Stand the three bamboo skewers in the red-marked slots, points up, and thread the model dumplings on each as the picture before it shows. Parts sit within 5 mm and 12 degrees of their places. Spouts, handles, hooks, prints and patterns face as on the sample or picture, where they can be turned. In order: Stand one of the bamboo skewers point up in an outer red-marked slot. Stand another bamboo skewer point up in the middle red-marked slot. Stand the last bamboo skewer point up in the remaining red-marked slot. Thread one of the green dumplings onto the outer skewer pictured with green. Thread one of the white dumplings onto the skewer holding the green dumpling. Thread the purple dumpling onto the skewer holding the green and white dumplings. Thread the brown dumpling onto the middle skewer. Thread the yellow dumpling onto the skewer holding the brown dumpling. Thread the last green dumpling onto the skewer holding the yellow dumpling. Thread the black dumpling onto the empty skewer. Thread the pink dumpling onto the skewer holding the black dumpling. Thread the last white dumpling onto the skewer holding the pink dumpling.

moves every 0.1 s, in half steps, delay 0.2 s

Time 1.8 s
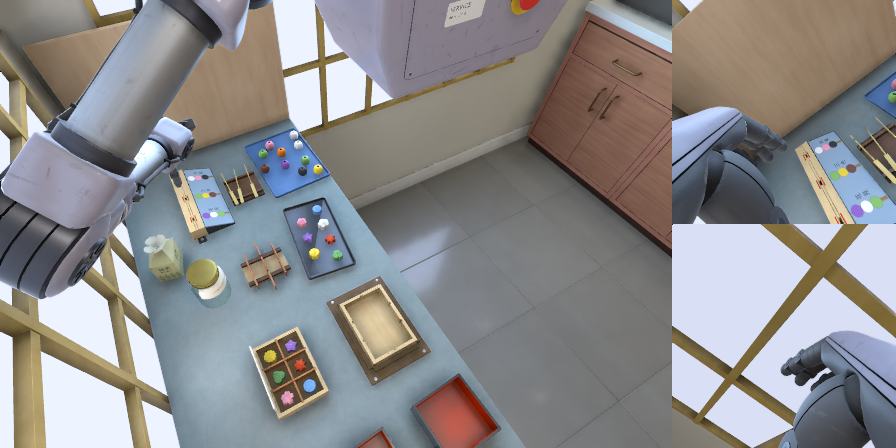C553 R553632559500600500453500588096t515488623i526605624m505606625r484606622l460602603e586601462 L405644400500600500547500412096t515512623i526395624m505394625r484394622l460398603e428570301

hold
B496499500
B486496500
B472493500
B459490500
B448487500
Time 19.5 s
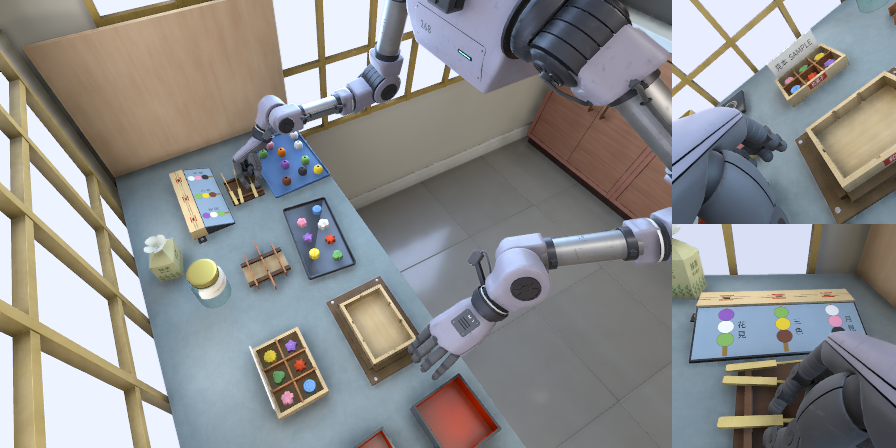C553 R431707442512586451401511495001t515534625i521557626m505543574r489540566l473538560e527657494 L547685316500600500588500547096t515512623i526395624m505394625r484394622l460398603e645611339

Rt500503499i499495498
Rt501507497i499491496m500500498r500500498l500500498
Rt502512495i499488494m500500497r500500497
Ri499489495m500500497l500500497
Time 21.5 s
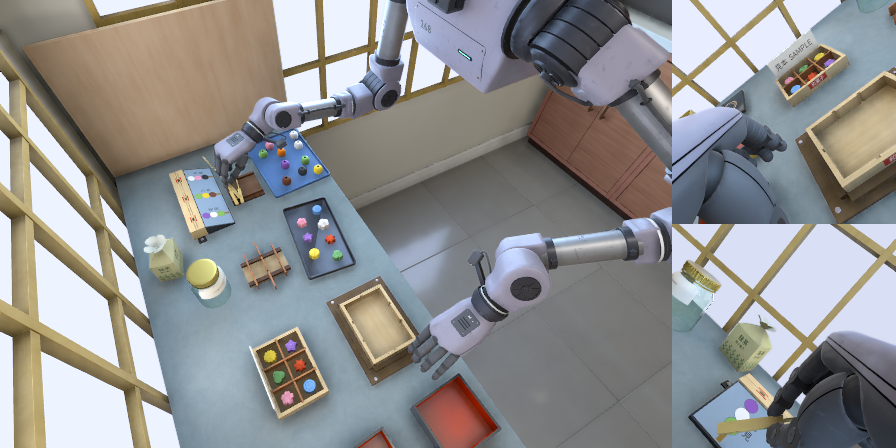C553 R418689426458586470447451431000t514536624i521554626m505545563r488542556l472540551e525658486 L547685316500600500588500547096t515512623i526395624m505394625r484394622l460398603e645611339

R475494469516464547500
R475494469516464545500
R469496467518462547500
R465498465518462547500
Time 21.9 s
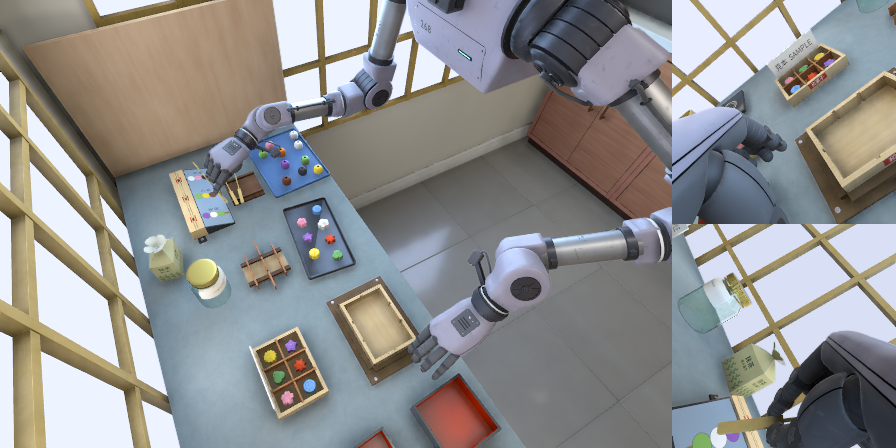C553 R412687419439572466485448416000t514536624i521554626m505545563r488542556l472540551e518657486 L547685316500600500588500547096t515512623i526395624m505394625r484394622l460398603e645611339

R459500464516464545500
R455502464515468541500t505512496r500501500l500501499
R455504468511476532500
R461504475505486516500
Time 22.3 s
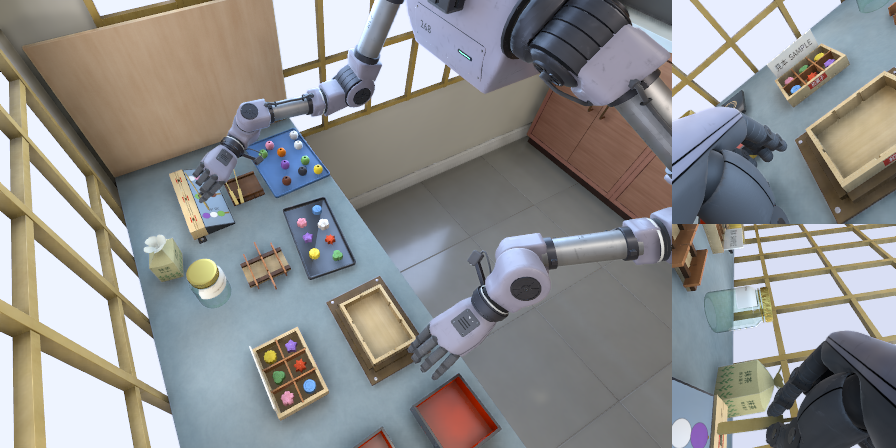C553 R403686411428554457523461411000t514536624i521554626m505545563r488543556l472540551e504653484 L547685316500600500588500547096t515512623i526395624m505394625r484394622l460398603e645611339

R475504483
R488502494502498500500
hold
hold
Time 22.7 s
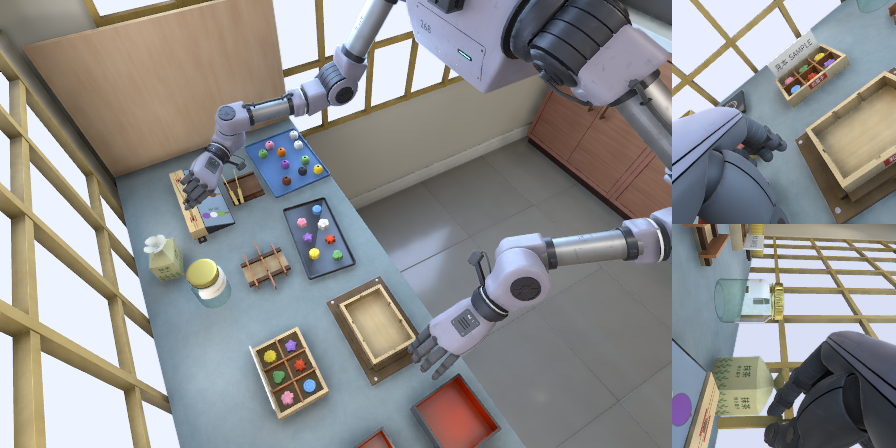C553 R397687407427550454532465412000t516536624i521554626m505545563r488543556l472541550e496650481 L546685316500600500588500547096t515512623i526395624m505394625r484394622l460398603e645611339

hold
R500502498
R500508498502502502500
R500512498504502502500
R502512500
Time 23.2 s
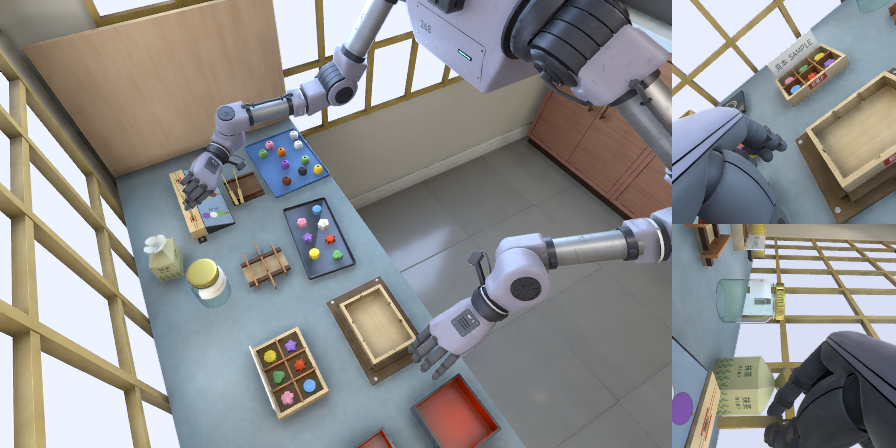C553 R397687407427550454532465412000t516536624i521554626m505545563r488543556l472541550e496650480 L547685316500600500588500547096t515512623i526395624m505394625r484394622l460398603e645611339

R500508500
R500510502
R500512500
R500500500
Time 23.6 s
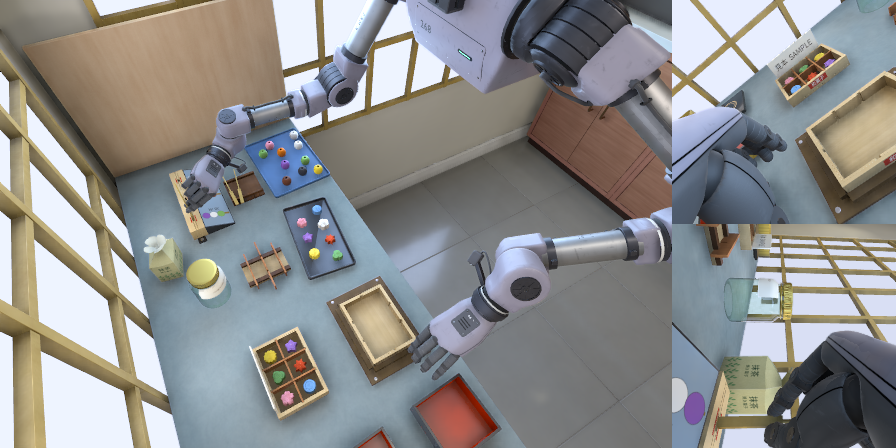C553 R397689407426550455532467411000t516536624i521554626m505545563r488543556l472541550e496650480 L547685316500600500588500547096t515512623i526395624m505394625r484394622l460398603e645611339

hold
hold
hold
R500498500t502512497i499486494
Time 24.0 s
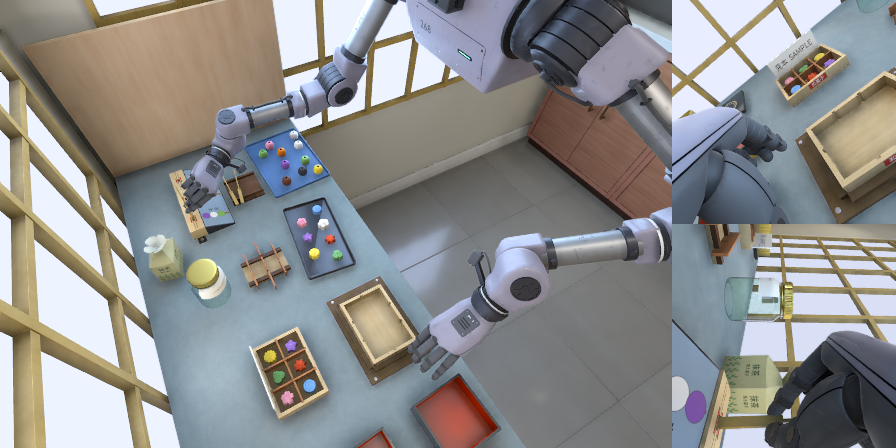C553 R397690407426550455531467411000t516536624i521554626m505545563r488543556l472541550e496650480 L547685316500600500588500547096t515512623i526395624m505394625r484394622l460398603e645611339

hold
hold
R500496500
R500490500
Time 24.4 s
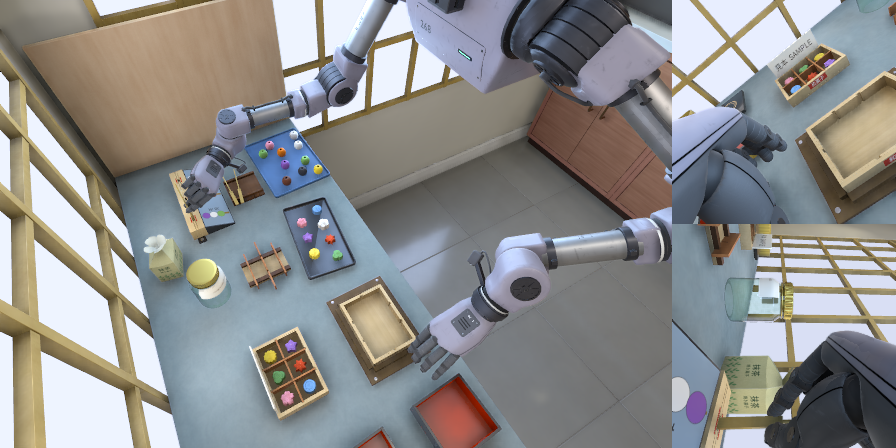C553 R397690407426550455531467411000t515535625i521553626m505545563r488543556l472541550e496650480 L547685316500600500588500547096t515512623i526395624m505394625r484394622l460398603e645611339

R498492500
R496496500500498500500
R496502500
hold
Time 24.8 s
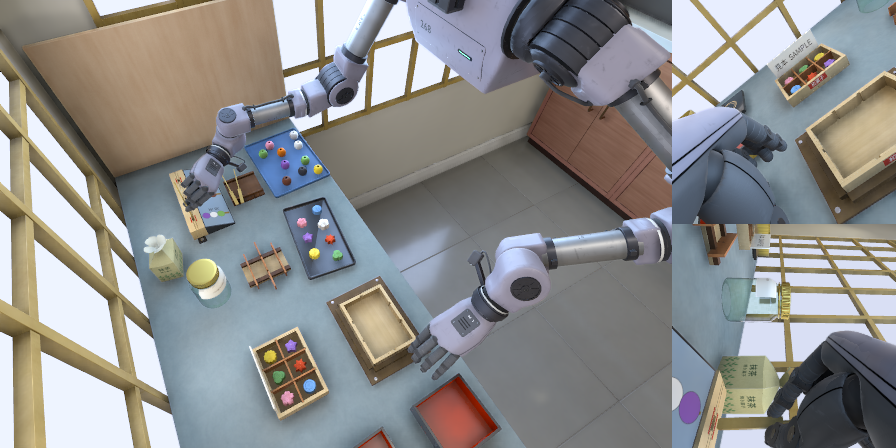C553 R397688407426550455532467411000t515535625i521553626m505545563r488543556l472541550e495650480 L547685316500600500588500547096t515512623i526395624m505394625r484394622l460398603e645611339

R500504498
R500506500
R500508500
R500510500
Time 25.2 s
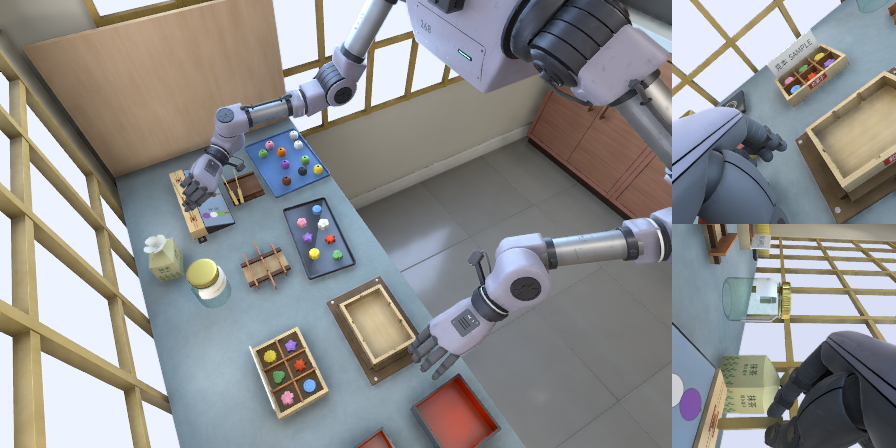C553 R397689406426550455532467411000t515535625i521553626m505545563r488543556l472541550e495649480 L547685316500600500588500547096t515512623i526395624m505394625r484394622l460398603e645611339

R502512500
R502512500
R502512502t504513495i499488495
R500510500
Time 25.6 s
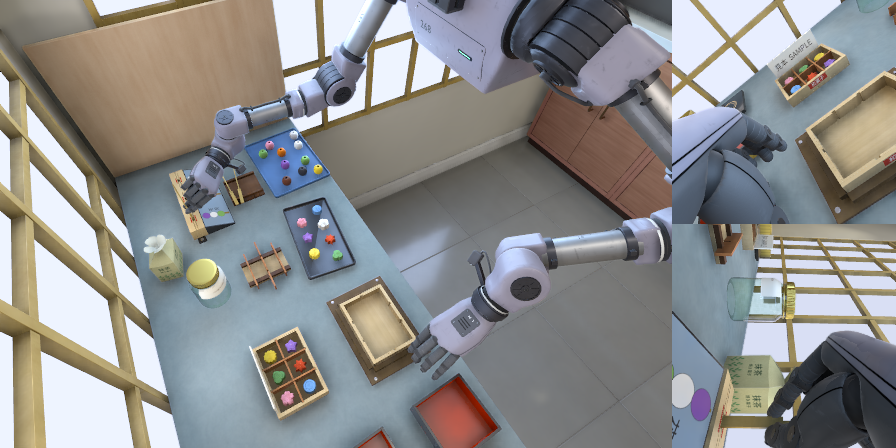C553 R397691407426550455532467411000t515535625i521553626m505545563r488543556l472541550e494649479 L547685316500600500588500547096t515512623i526395624m505394625r484394622l460398603e645611339

R500512500
R500512500
R500512502
R500510500
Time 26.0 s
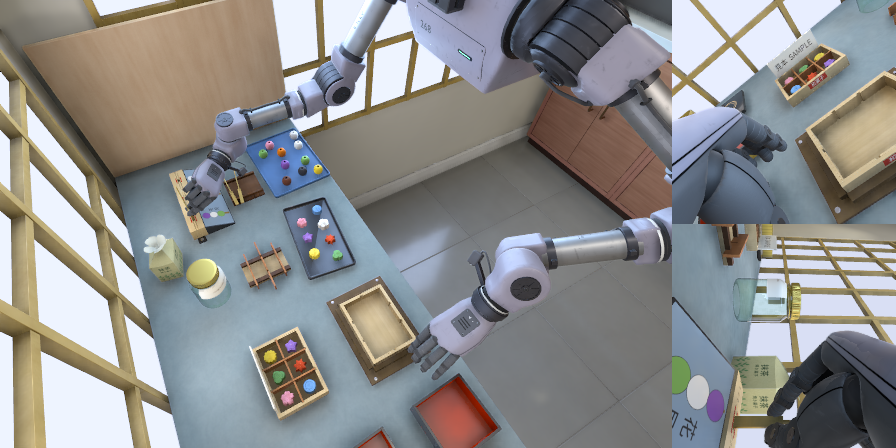C553 R397694407426550455532467411000t515535624i521553626m505545563r488543556l472541550e494649479 L547685316500600500588500547096t515512623i526395624m505394625r484394622l460398603e645611339

R500508500
R500506500
hold
hold
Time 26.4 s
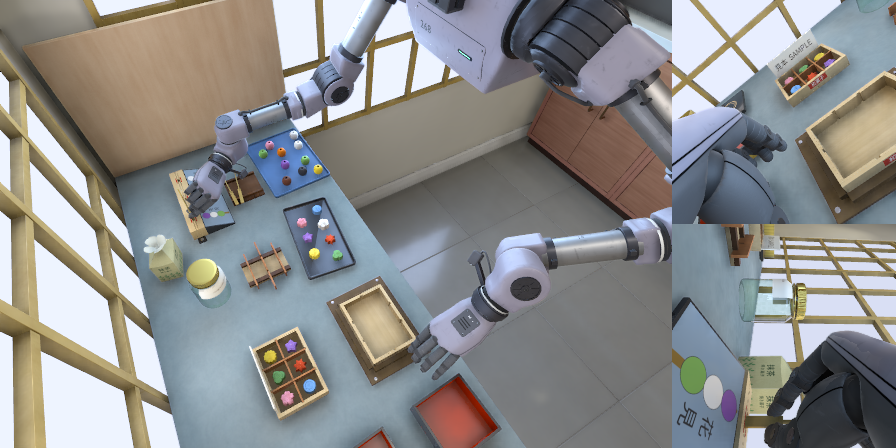C553 R397696407426550455532467411000t515535624i521553626m505545563r488543556l472541550e493648479 L547685316500600500588500547096t515512623i526395624m505394625r484394622l460398603e645611339

R502502500t502508498i500493497
R502502502500498500500t500501500i500499500
Rt500499500i500501500
hold
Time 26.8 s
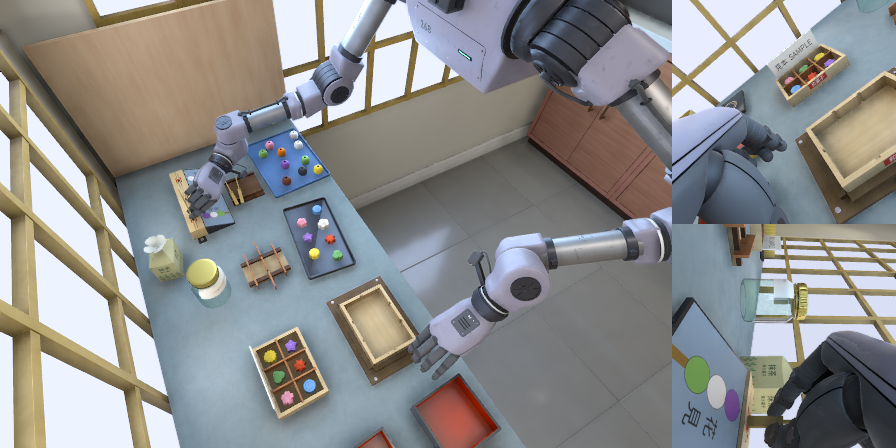C553 R397696407426550454532467411000t515535624i521554626m505545563r488543556l472541550e493648479 L547685316500600500588500547096t515512623i526395624m505394625r484394622l460398603e645611339

Rt501499500
R504500500t501499500i500500499
R518496509t500495500i500504500
R533492517498504498500t500494500i500507500m500499505r500498504l500498503
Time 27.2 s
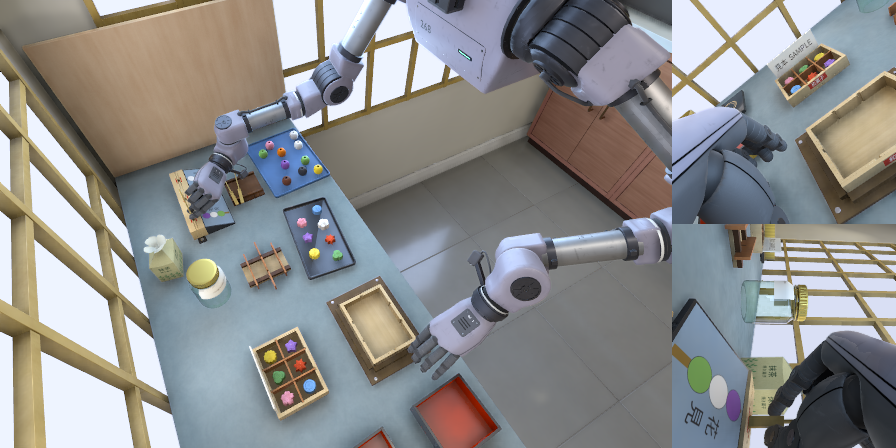C553 R397696407427550454533467412001t515534624i521556626m505545563r488543556l472541550e493648479 L547685316500600500588500547096t515512623i526395624m505394625r484394622l460398603e645611339

R543490526494512488500t500496500i501506500m500500506r500499505l501497505
R545488528491520476500t500501500i500502500m500500506r500499505l501498506
R537488525485528467500m500500506r500499505l500499505
R529490525481534461500m500499505r500499505l500500504
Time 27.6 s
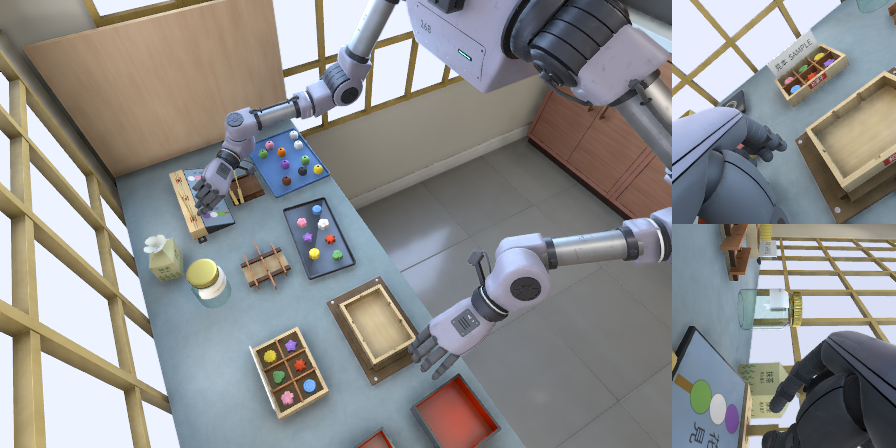C553 R405694411428554457525463411009t515529624i522562626m505544568r488542560l473538554e505654485 L547685316500600500588500547096t515512623i526395624m505394625r484394622l460398603e645611339

R523492525482536457500r500499504
R519494525482538455500m500500502
R515496523480538455500r500499501l500500501
R513496520480536457500
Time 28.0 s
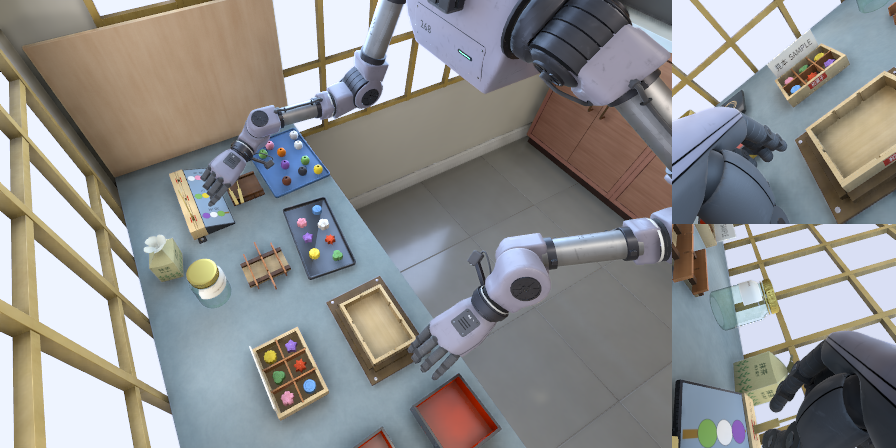C553 R411693417437570466490449414006t515531624i522561626m505543573r489541565l473538559e517657485 L547685316500600500588500547096t515512623i526395624m505394625r484394622l460398603e645611339

R511496522482536457500
R511498524482538455500
R511498524482538455500
R509498524482536455500
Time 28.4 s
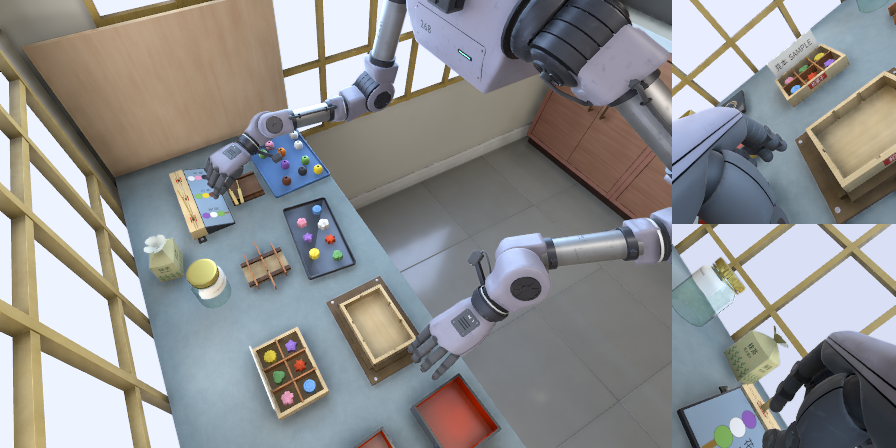C553 R415692423454584470451448430006t515531624i522561626m505544574r489540566l473538560e523658483 L547685316500600500588500547096t515512623i526395624m505394625r484394622l460398603e645611339

R509500524482536455500
R509502526482538455500
R511504526482538455500
R511508528482536455500
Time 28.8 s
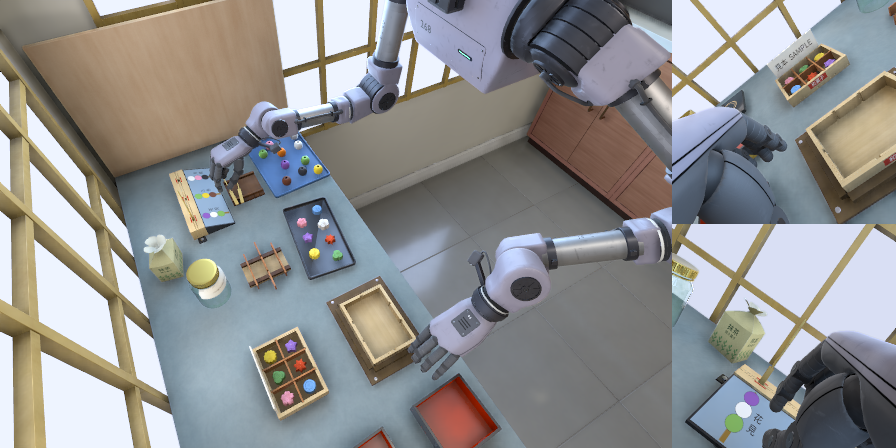C553 R418693428475591468420462454006t515531624i522561626m505544574r489540566l473538560e525658482 L547685316500600500588500547096t515512623i526395624m505394625r484394622l460398603e645611339

R511512528482536455500
R511518528482536455500
R509524524483532459500
R507530520485530465500
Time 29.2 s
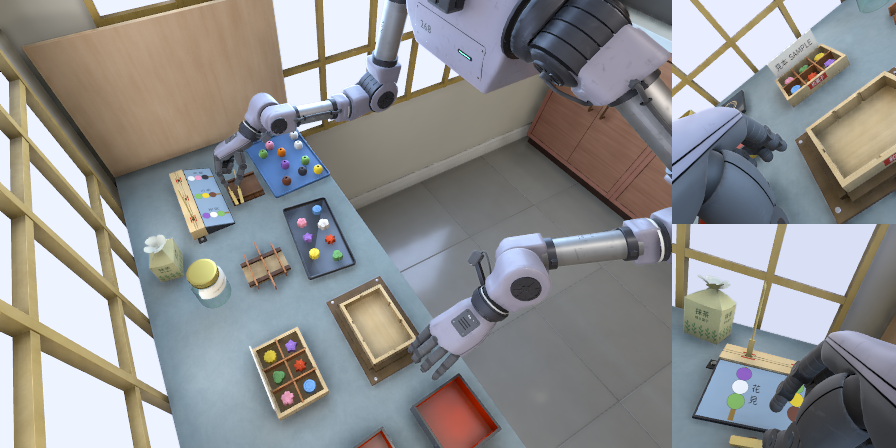C553 R421695434496591459402488482006t515531624i522561626m505544574r489540566l473538560e523658485 L547685316500600500588500547096t515512623i526395624m505394625r484394622l460398603e645611339

R503532514491520476500
R502530506495510486500
R502516502498504496500
hold
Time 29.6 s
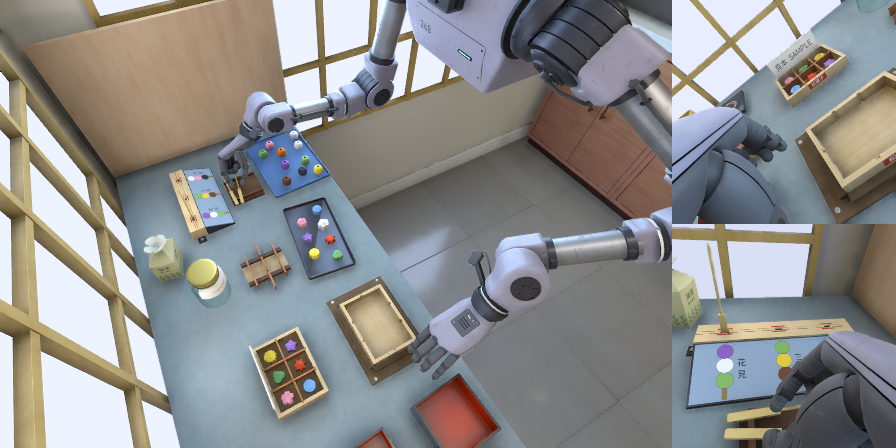C553 R423701438509586450401510501006t515531624i522561626m505544574r489540566l473538560e521657488 L547685316500600500588500547096t515512623i526395624m505394625r484394622l460398603e645611339

hold
hold
R498500500
R498504500
R500508498
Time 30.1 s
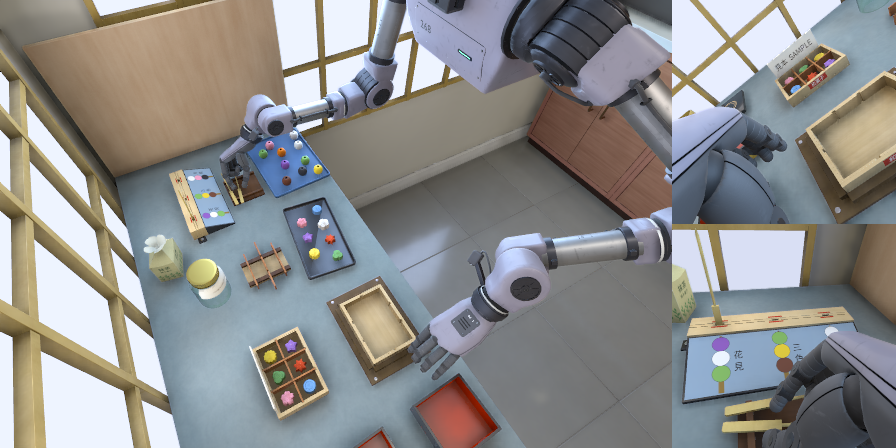C553 R423702438509586450401511502006t515531624i522561626m505544574r489540566l473538560e521657487 L547685316500600500588500547096t515512623i526395624m505394625r484394622l460398603e645611339

R500510498
R500512500
R500512500
R500510500
